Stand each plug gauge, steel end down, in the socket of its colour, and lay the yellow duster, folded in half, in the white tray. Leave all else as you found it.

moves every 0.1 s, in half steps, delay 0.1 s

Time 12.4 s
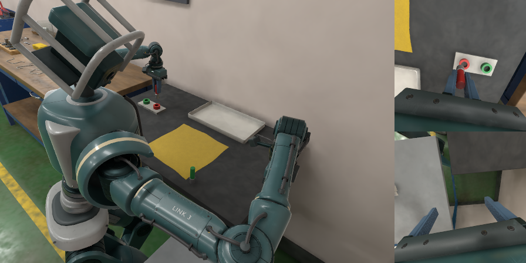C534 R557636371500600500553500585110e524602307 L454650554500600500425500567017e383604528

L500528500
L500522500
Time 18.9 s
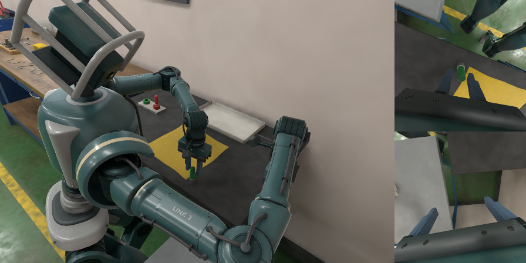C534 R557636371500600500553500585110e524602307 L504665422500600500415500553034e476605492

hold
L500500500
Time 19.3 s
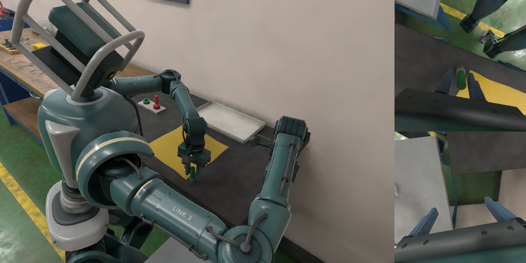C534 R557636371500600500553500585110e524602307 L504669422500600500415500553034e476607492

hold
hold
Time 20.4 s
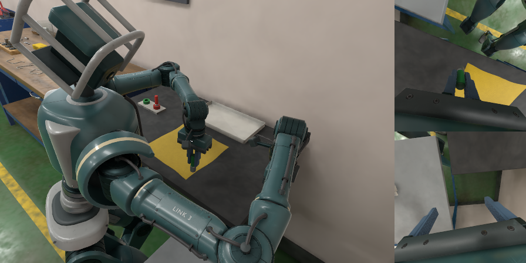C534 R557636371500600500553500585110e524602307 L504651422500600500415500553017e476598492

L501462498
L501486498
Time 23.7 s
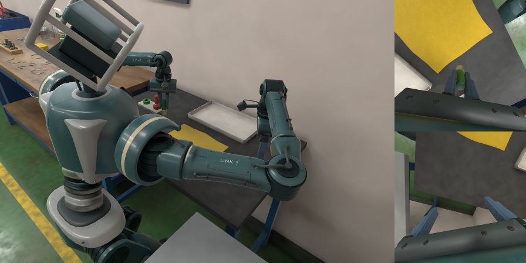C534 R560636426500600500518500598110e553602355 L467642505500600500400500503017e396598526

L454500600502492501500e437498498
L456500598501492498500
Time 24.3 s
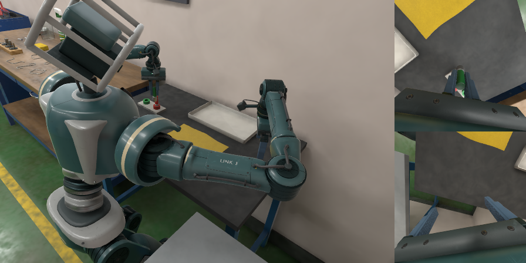C534 R560636426500600500518500598110e553603355 L452643536500600500400500493017e379599525

L453500598501490498500
L453500598503490500500
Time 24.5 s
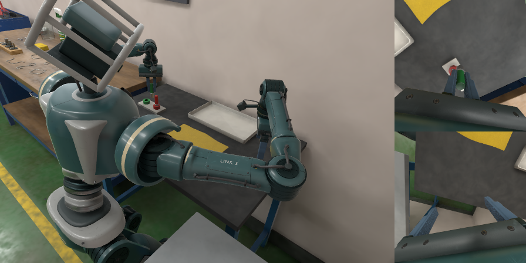C534 R560636426500600500518500598110e553603355 L447643547500600499400500491017e377600525

L455504595502492501500
L465510575500494500500
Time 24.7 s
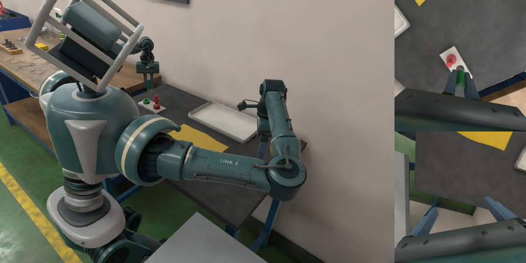C534 R560636426500600500518500598110e553603355 L442643557500600500401500487017e375600525

L475516552e506498502
L486520530503498500500
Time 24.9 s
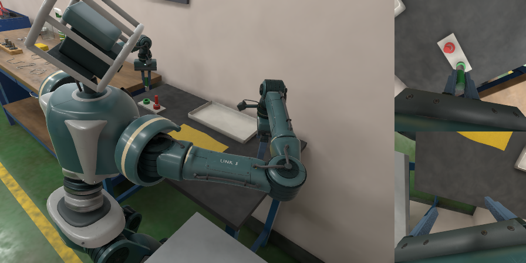C534 R560636426500600500518500598110e553603355 L438644566500600499401500485017e376601525

L494522516
L496528507
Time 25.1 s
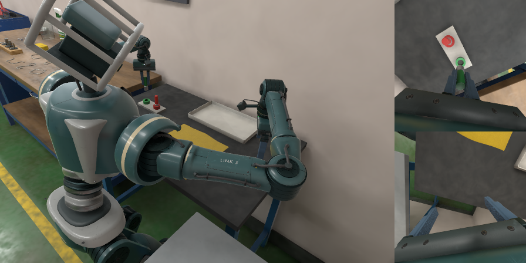C534 R560636426500600500518500598110e553602355 L436646569500600500401500484017e376600525

L500528503
L500528500
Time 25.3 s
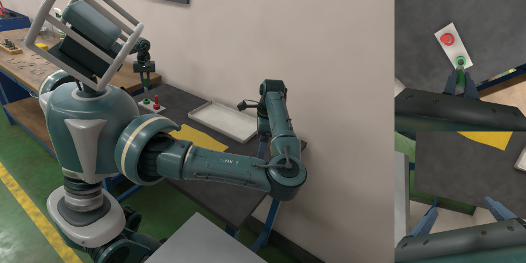C534 R560636426500600500518500598110e553602355 L436650570500600500401500484017e376602525

L500526497
L500514500
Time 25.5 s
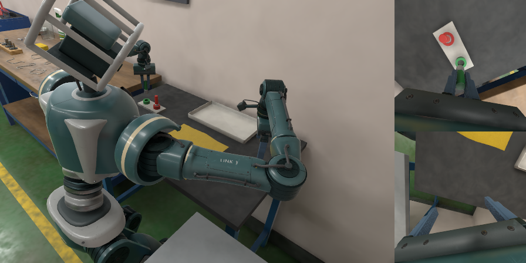C534 R560636426500600500518500598110e553602355 L436653570500600500401500484017e376603525

L500504500
hold
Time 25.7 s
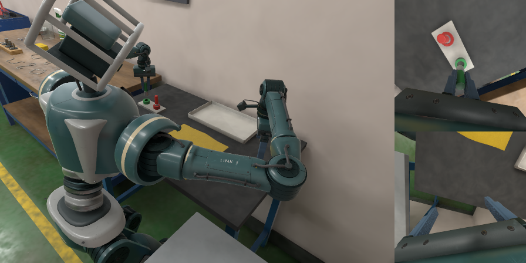C534 R560636426500600500518500598110e553602355 L436654570500600500401500484017e376603525

hold
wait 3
L498516499
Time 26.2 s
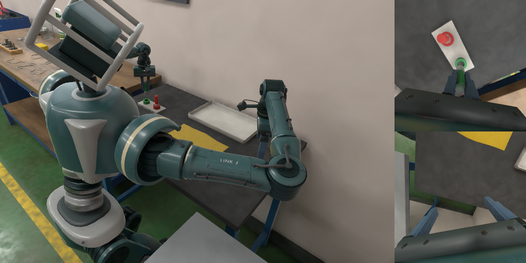C534 R560636426500600500518500598110e553602355 L436654570500600500401500484017e376603525

L498532496
L498536496
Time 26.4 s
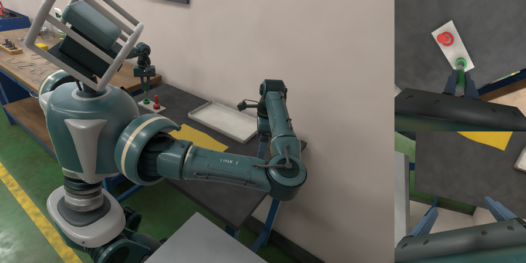C534 R560636426500600500518500598110e553602355 L436655570500600500401500484017e376604525

L498528499
L500524500
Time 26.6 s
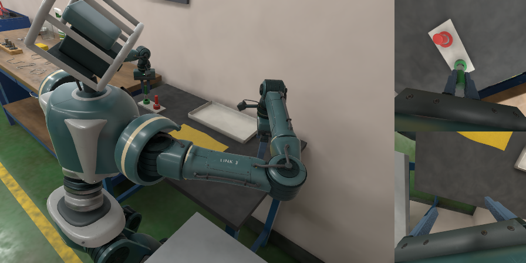C534 R560636426500600500518500598110e553602355 L436659570500600500401500484017e375605525

L500522500
L501524498
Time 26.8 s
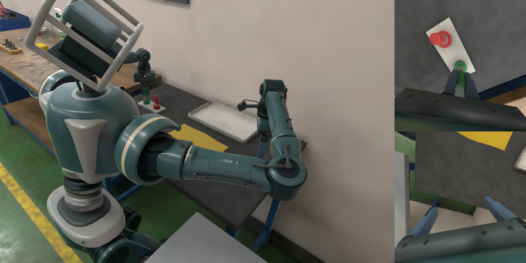C534 R560636426500600500518500598110e553602355 L436662570500600500401500484017e375606525

L501526498
L500518500
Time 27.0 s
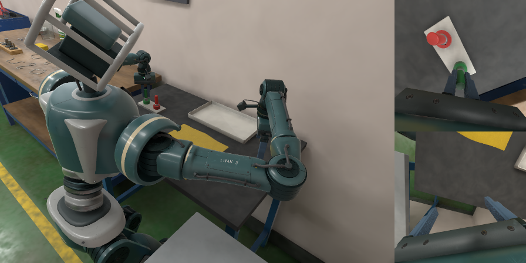C534 R560636426500600500518500598110e553602355 L436664570500600500401500484017e375607525

hold
hold
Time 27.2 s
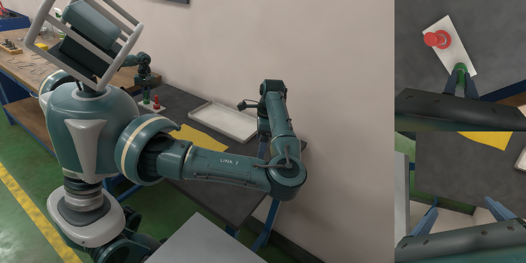C534 R560636426500600500518500598110e553602355 L436666570500600500401500484017e375608525

L500504500
L500502500500500500519
hold
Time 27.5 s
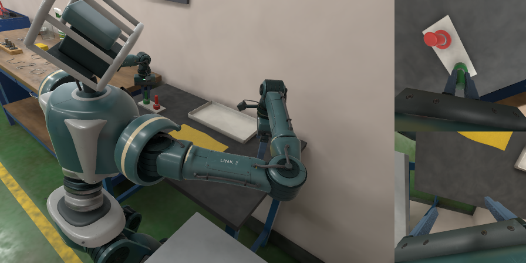C534 R560636426500600500518500598110e553602355 L436666570500600500401500484018e375608525

hold
hold
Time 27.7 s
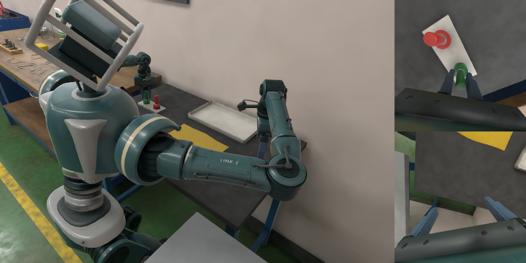C534 R560636426500600500518500598110e553602355 L436666570500600500401500484031e375608525

R499502502500500500460 L500494500
R488510508500504500460 L500462500
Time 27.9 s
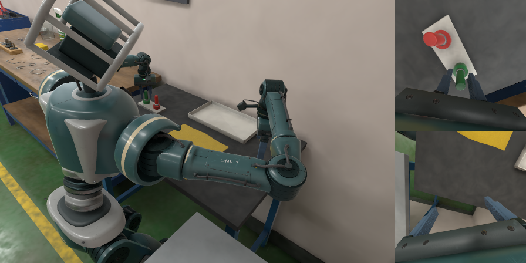C534 R560636426500600500518500598110e553602355 L436666570500600500401500484036e375608525

R473520517500510500460 L503430497500498500524
R461528525500514500461 L512418476500492500500
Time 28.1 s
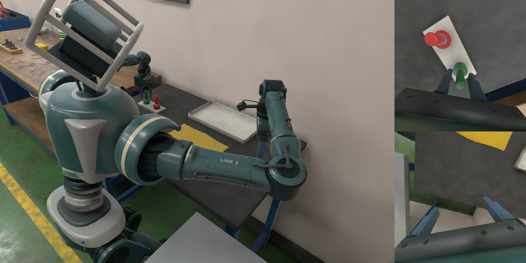C534 R559637427500600500519500598099e554602355 L436663570500600500401500484036e375607525

R453536532500518500500 L523430449499484502500
R448540535500518500500 L535460423499478502500
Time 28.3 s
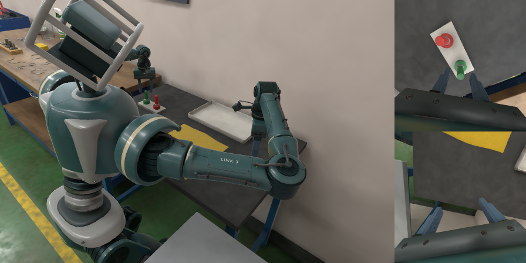C534 R554641430500600500525500597077e554604359 L437652566500600500402500480055e374603525

R445540535500518500500 L545490405500474500500e500492500
R447540537500518500500 L547510396500472500500e500498500
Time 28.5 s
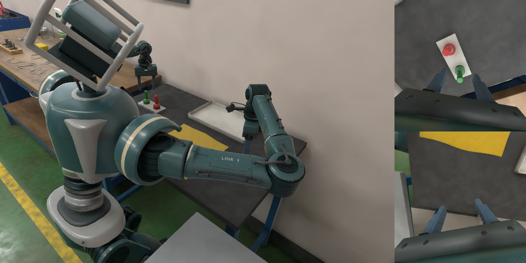C534 R550644433500600499531500595063e555605360 L440649560500600500404500474060e374603525

R448540535500520500500 L547520396500470500500e513502503
R447540537502520501500 L545530397497472500500
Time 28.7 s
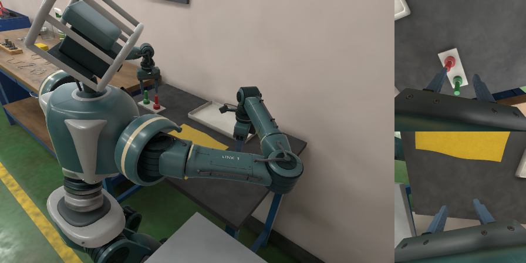C534 R544648437500600499537501593060e555606364 L445650549500600501407500464060e374602525

R447540537503518500500 L547534399497474500500
R448540535501518498500 L546536400500474500500
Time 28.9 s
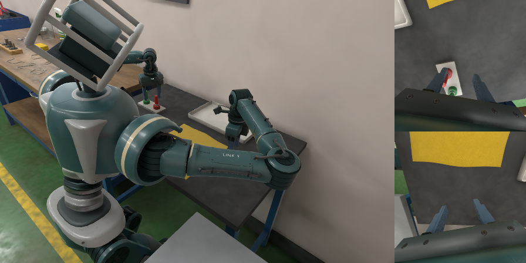C534 R539653441500600499544500590060e556608369 L450653538500600501411500454060e376603525

R448538535500520500500e499516548 L547536399500472500500
R448538535500520500500e498514550 L546534400498472499500
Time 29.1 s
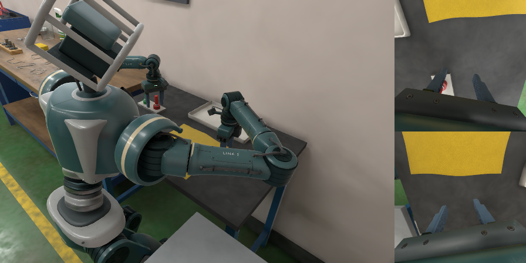C534 R532658446500600500551500586060e556611377 L456658525500600501417500444060e382605526

R448540535500518500500e496518549 L546536400498474499500
R449540533502516501500e492520551 L544536399500474500500
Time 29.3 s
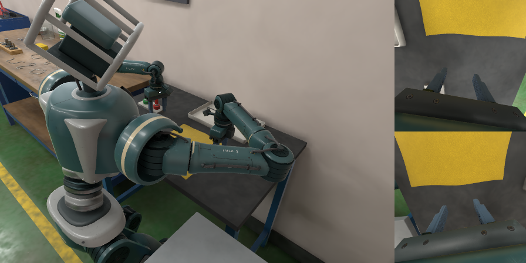C534 R527661448500600499556500583060e556611379 L460660517500600500422500438060e385606526

R456536529502516501500 L542534405500476500500
R472534518 L531538427500482500500
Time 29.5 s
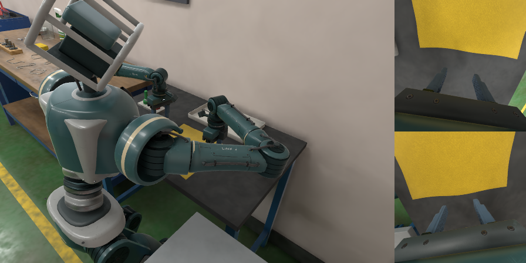C534 R521666453500600500562500578060e554615387 L466665504500600501429500429060e396609526

R488532508500504500500 L521540455498488499500
R497520503 L509526479
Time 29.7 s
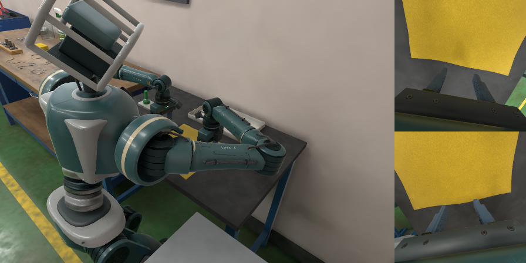C534 R519669454500600500564501576060e554616388 L469668498500600501433500426060e399610526

L502510494500498500500
L500500500
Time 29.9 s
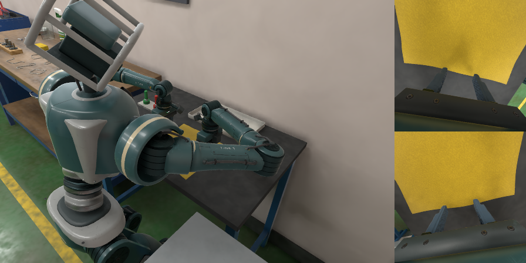C534 R518672455500600500565501576060e554617389 L470671496500600500435500424060e401612525

hold
R500500500
